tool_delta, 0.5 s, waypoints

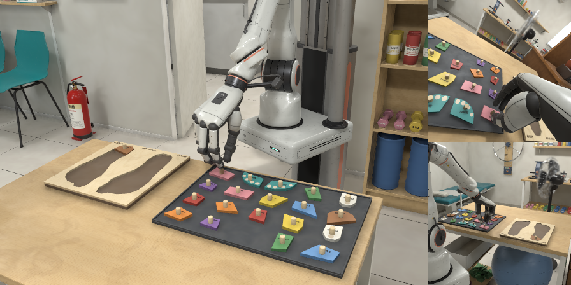R 2 525 1079, 0 100 -1, -73 -1 -68, 15, tips 21 48 177, 34 85 178, 9 85 178, -14 57 94, -30 56 85. Camera 588, -2 40 91, 100 4 0

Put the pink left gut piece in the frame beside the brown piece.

R500500520500500500489t500507500i500494500m500494500r500500500l500500500
